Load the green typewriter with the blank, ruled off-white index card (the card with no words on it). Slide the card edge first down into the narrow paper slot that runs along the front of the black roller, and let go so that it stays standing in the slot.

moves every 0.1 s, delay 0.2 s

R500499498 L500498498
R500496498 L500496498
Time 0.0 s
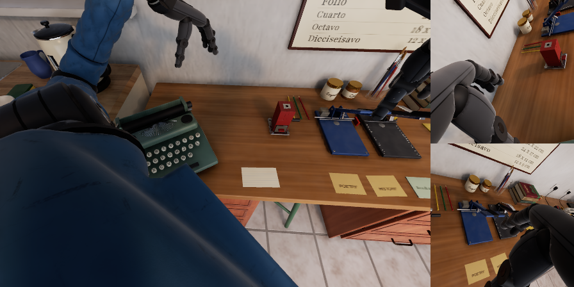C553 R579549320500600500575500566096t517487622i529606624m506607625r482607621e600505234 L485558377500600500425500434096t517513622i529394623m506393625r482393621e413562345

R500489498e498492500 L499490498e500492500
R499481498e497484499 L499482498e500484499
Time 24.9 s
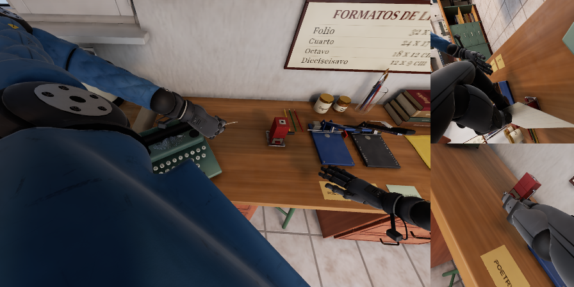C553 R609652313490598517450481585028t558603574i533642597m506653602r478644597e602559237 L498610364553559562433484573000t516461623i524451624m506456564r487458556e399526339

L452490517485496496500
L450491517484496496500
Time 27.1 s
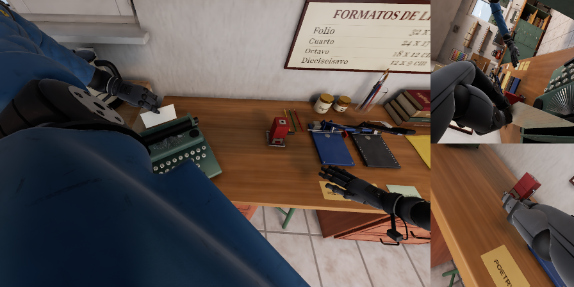C553 R610652312490598517450481585028t558603574i533642597m506653602r478644597e602559237 L443610381557579521424541550000t517461623i524451624m506455564r486457556e400522339

L502509497
L500511498
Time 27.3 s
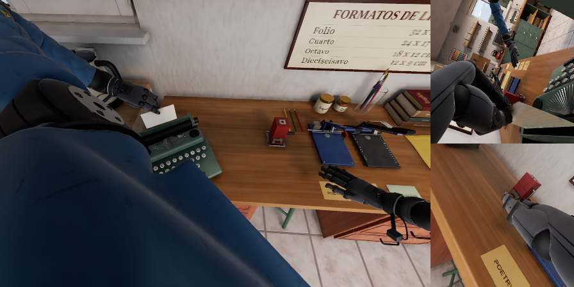C553 R609652312490598517450481585028t558603574i533642597m506653602r478644597e602559237 L444612380557579522424541550000t517461623i524451624m506455564r486457556e401523340

L499512500
L498512502499500500500
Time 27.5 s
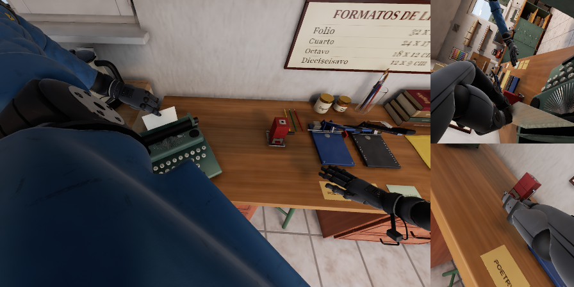C553 R609652312490598517450481585028t558603574i533642597m506653602r478644597e602559237 L444615381557579522424541550000t517461623i524451624m506455564r486457556e401525341

L498512502498500499500
L499512501498500499500
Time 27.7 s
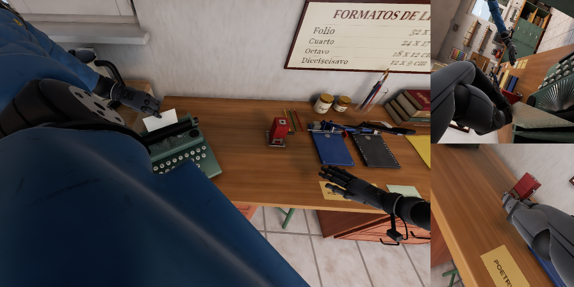C553 R609652312490598517450481585028t558603574i533642597m506653602r478644597e602559237 L444617381557579521424542550000t517461623i524451624m506455564r486457556e402528342

L499511500
L499510500499499499500
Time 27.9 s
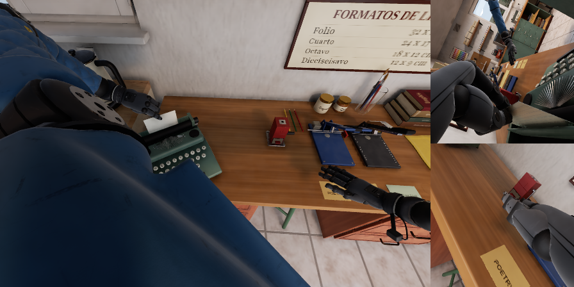C553 R609652312490598517450481585028t558603574i533642597m506653602r478644597e602559237 L443620382558579520424544549000t517461623i524451624m506455564r486457556e403532343

L500507499
L500504499499500500500
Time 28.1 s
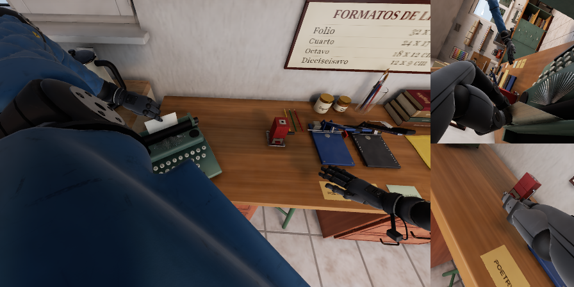C553 R609652312490598517450481585028t558603574i533642597m506653602r478644597e602559237 L443623382559579519424545548000t517461623i524451624m506455564r486457556e404534344

L499502499
Lt504489496
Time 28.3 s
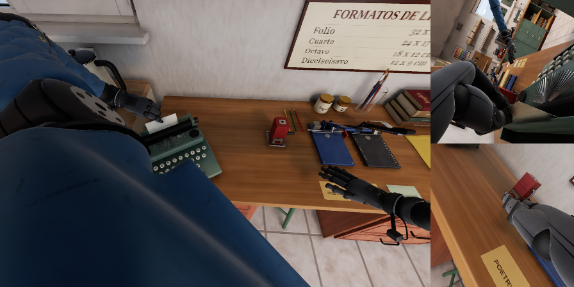C553 R609652312490598517450481585028t558603574i533642597m506653602r478644597e602559237 L443624382559579519424545548000t517461623i524451624m506455564r486457556e404536344

hold
hold
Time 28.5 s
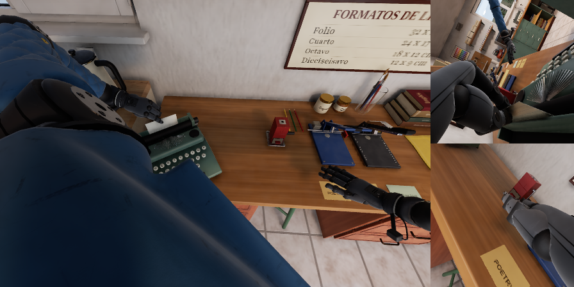C553 R609652312490598517450481585028t558603574i533642597m506653602r478644597e602559236 L443625382559579518424545548000t517461623i524451624m506455564r486457556e405536345

Lt502495498i500505498
Lt500500501i500500501
Lt500501500i500499500
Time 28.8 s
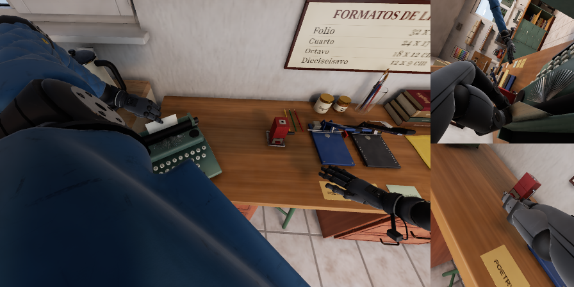C553 R610652312490598517450481585028t558603574i533642597m506653602r478644597e602559237 L443625382559579518424545548000t517461623i524451624m506455564r486457556e405536345

Lt500502500i500499500
Lt500502499i500498500
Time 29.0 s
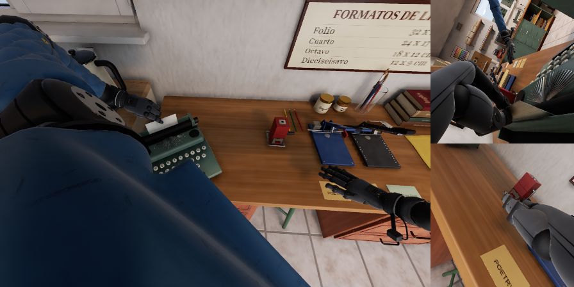C553 R610652312490598517450481585028t558603574i533642597m506653602r478644597e602559237 L443625382559579518424545548000t516463624i524451624m506455564r486457556e405536345

Lt501502500i501495501
Lt501507499i501485500m500501504r500501504
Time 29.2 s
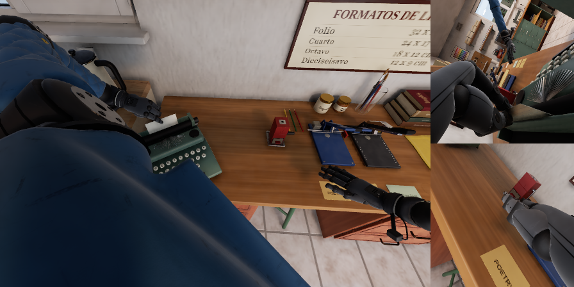C553 R609652312490598517450481585028t558603574i533642597m506653602r478644597e602559237 L443625382559579518424545548000t516465624i524452624m506455564r486457556e405536345

Lt502508500i502482500m500500506r500503506
Lt500505500i501488499m500500506r500503507
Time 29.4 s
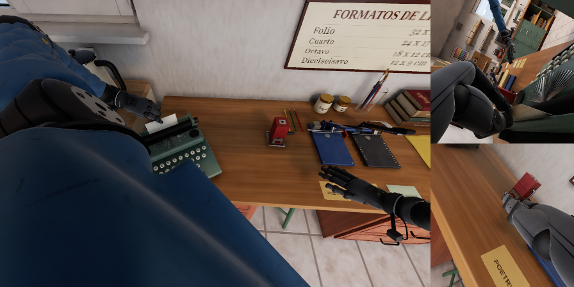C553 R609652312490598517450481585028t558603574i533642597m506653602r478644597e602559237 L443625382559579518424545548000t516466624i524448625m506455564r486457557e405536345

Lt500500501i500497500m500500506r500501506
L499496498t500501500i500499501m500501505r500500504
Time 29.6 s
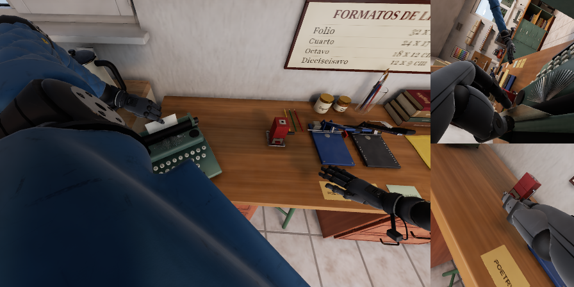C553 R609652312490598517450481585028t558603574i533642597m506653602r478644597e602559237 L443625382559579518424545548009t517471623i525436624m506455569r487460563e405536345

L498491497m500501504r500500503
L495485497t500504500i500496500
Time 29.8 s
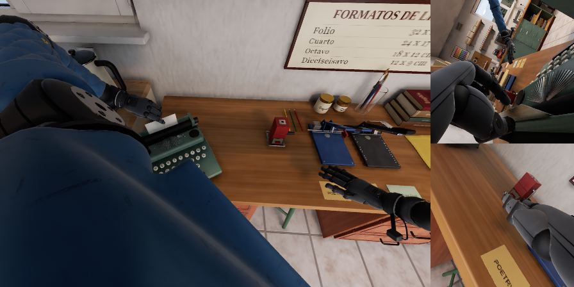C553 R609652312490598517450481585028t558603574i533642597m506653602r478644597e602559236 L443624382559579518424545548007t517470624i525437625m506456572r487460565e404536344

L491478496r500500501
L488470495t500504500i501495500m500500501
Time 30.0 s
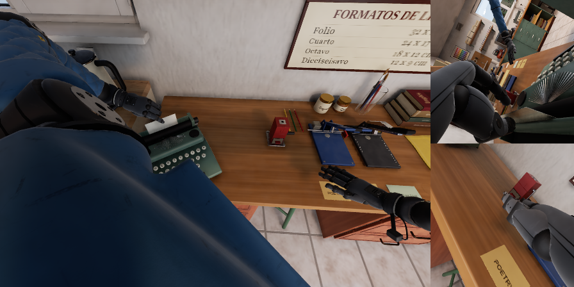C553 R609652312490598517450481585028t558603574i533642597m506653602r478644597e602559236 L442622382558579518424545548010t517472624i525436625m506456574r487460566e404533344

L485463494t500503500
L483458493
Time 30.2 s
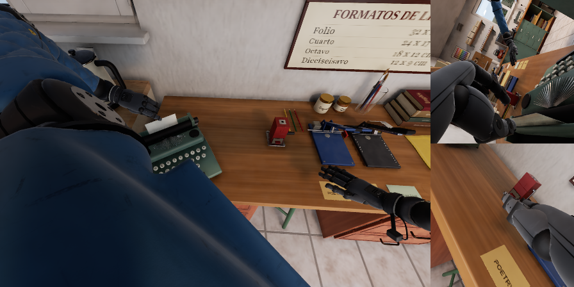C553 R609652312490598517450481585028t558603574i533642597m506653602r478644597e602559236 L439616381558579519424545548013t517474624i525433625m506457574r487460567e402528342

L482457492
L484461493
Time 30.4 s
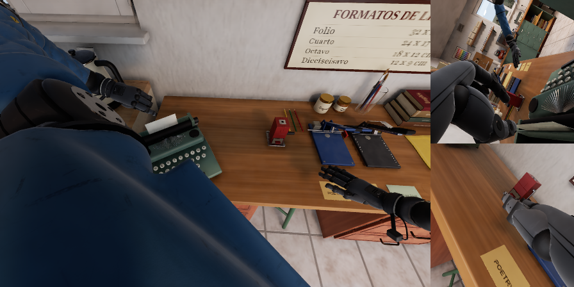C553 R610652312490598517450481585028t558603574i533642597m506653602r478644597e602559237 L435607380558579519424545548016t517476624i526431625m506457575r487460567e400521339

L487468495
L491478496
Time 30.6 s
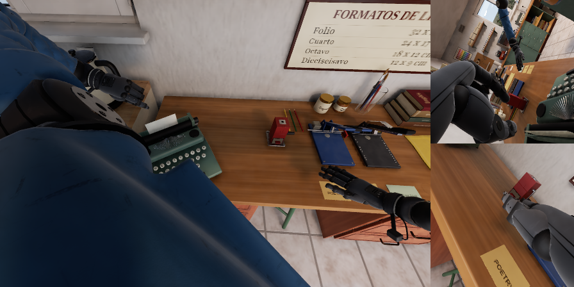C553 R610652312490598517450481585028t558603574i533642597m506653602r478644597e602559237 L432598379558579519424545548016t517476624i526431625m506457575r487460567e399515336

L496489497
hold
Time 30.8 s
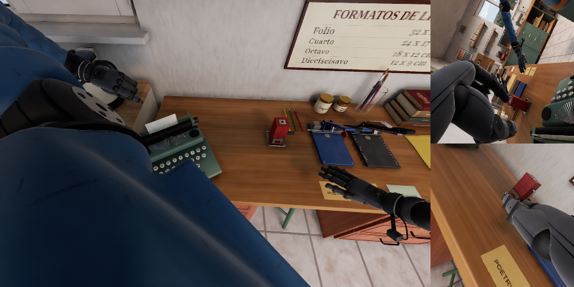C553 R610652312490598517450481585028t558603574i533642597m506653602r478644597e602559237 L430593378558579519424545548016t517476624i526431625m506456575r487460567e399511334

hold
hold
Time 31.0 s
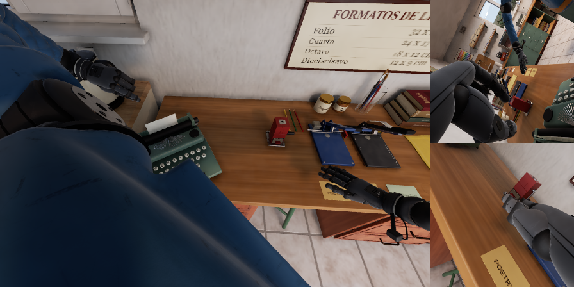C553 R610652312490598517450481585028t558603574i533642597m506653602r478644597e602559237 L429593378558579518424545548016t517476624i526431625m506457575r487460567e399511334

hold
hold
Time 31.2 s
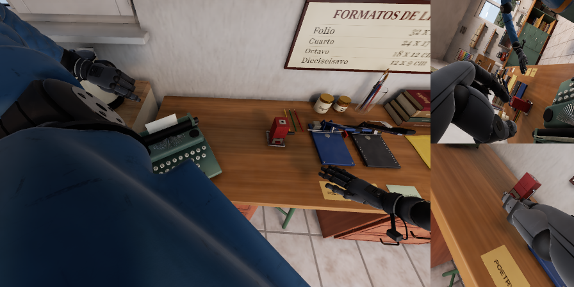C553 R609652312490598516450481585028t558603574i533642597m506653602r478644597e602559237 L429593378559579518424545548016t517476624i526431625m506456575r487460567e399511334

hold
hold
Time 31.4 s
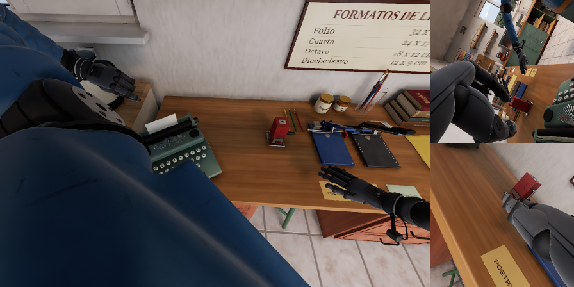C553 R609652312490598517450481585028t558603574i533642597m506653602r478644597e602559237 L429593378559579518424545548016t517476624i526431625m506456575r487460567e399511334

hold
hold
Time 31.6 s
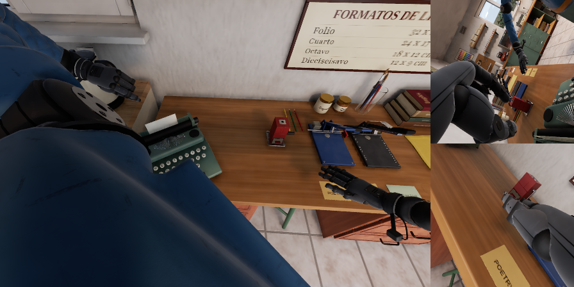C553 R609652312490598517450481585028t558603574i533642597m506653602r478644597e602559237 L429593378559579518424545548016t517476624i526431625m506456575r487460567e399511334

done
